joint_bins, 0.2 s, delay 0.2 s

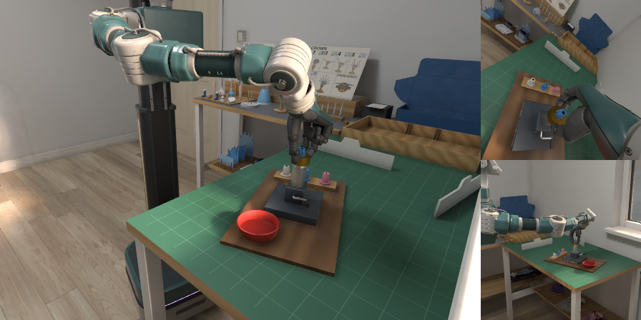R joints 81 3 -75 39 109 -79 -73, 633 102 945, -1 2 -100, -26 96 2, 34, tips 13 23 124, 24 72 125, 6 72 125, -10 43 56, -22 42 51. Torso joints 686. Camera 1063 -342 1179, -77 51 -39, 54 84 4

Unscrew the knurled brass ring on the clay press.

128 148 119 173 105 166 205 104 128 127 128 128 130 128 128 130 128 128 128 128 128 128 128 128
